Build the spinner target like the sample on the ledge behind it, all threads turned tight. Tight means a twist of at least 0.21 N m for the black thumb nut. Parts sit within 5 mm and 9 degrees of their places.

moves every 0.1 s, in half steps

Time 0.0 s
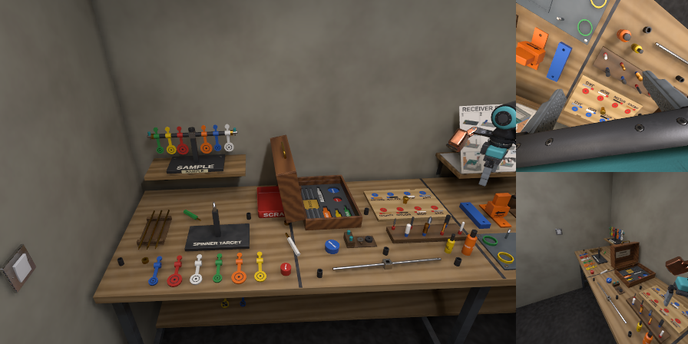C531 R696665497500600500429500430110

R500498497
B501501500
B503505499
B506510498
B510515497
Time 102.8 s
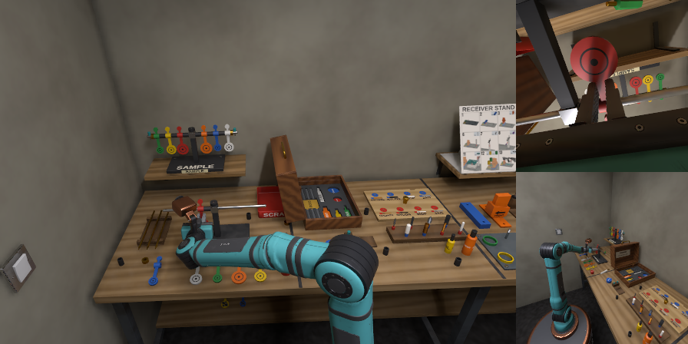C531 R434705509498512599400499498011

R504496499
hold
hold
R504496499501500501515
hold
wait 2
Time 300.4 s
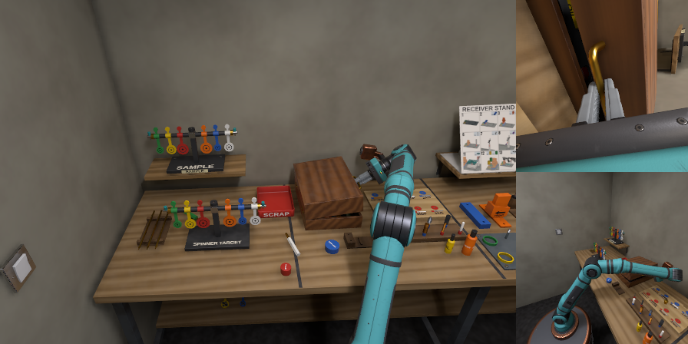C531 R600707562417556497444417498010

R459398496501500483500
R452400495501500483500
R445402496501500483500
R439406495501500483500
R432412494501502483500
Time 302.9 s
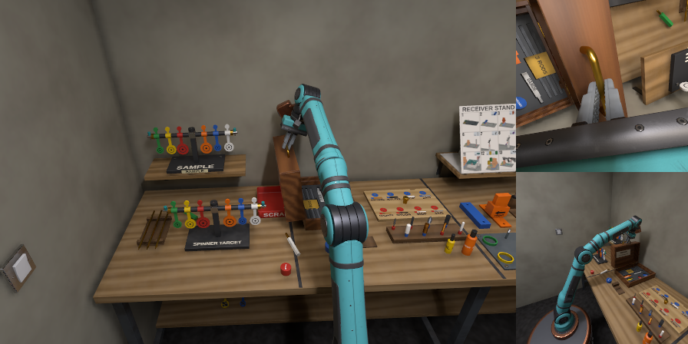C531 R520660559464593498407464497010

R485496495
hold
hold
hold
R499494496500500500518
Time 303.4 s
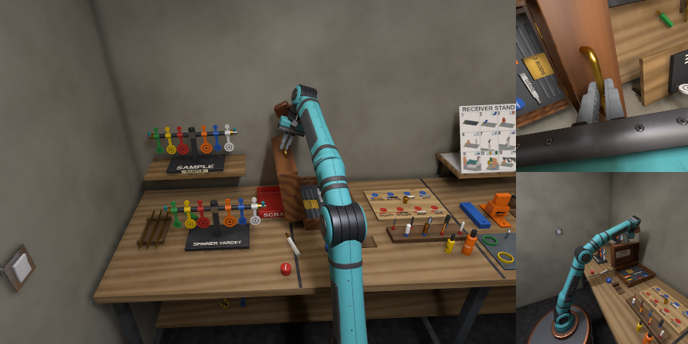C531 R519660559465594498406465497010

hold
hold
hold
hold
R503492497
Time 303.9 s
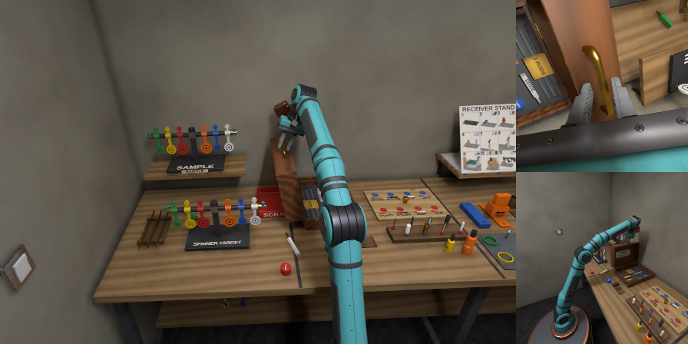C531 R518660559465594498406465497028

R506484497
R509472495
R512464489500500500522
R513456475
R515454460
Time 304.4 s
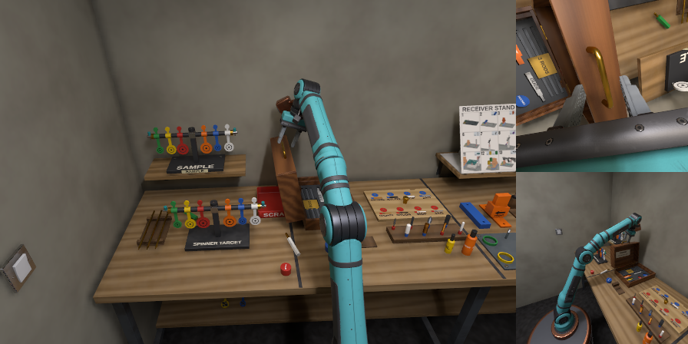C531 R521653557465594498406465497050

R513454440
R513460421
R509470408
R507478403
R503486411
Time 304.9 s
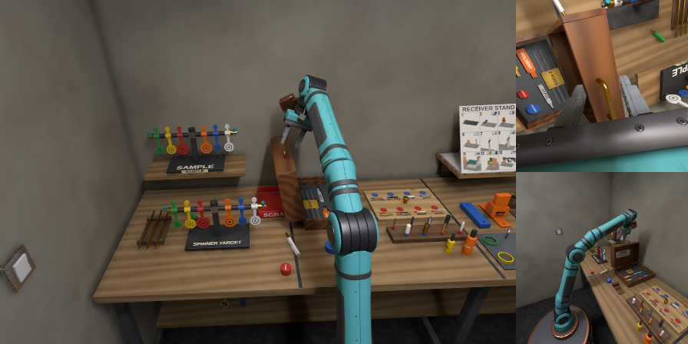C531 R523646539465594498406465497050

R503490425
R502494445
R501494462
R498496477
hold
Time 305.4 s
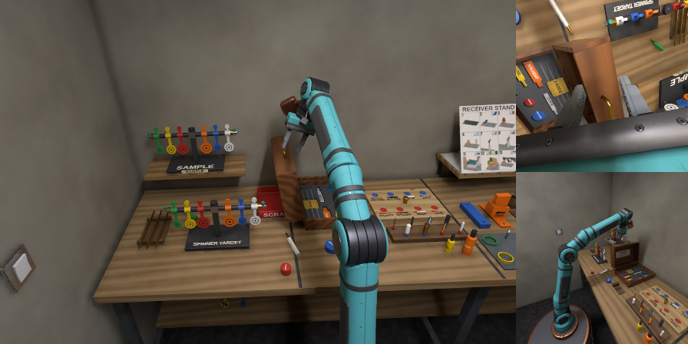C531 R523646530465594498406465497050

hold
hold
hold
hold
hold
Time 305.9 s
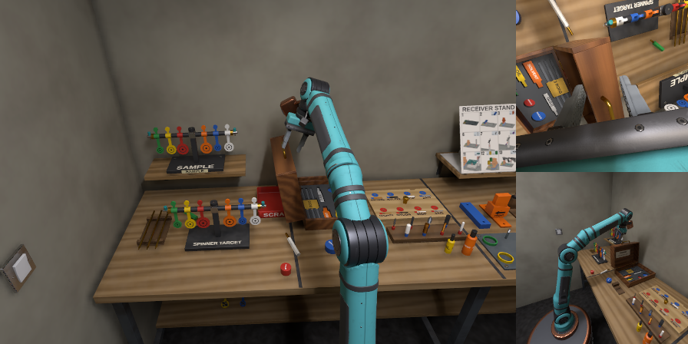C531 R523646530465594498406465497050

hold
hold
hold
hold
hold
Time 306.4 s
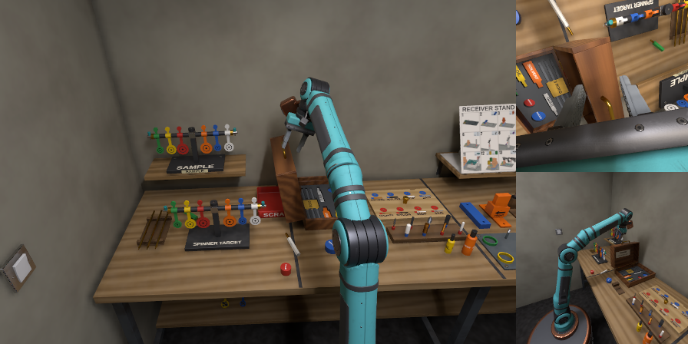C531 R523646530465594498406465497050

done
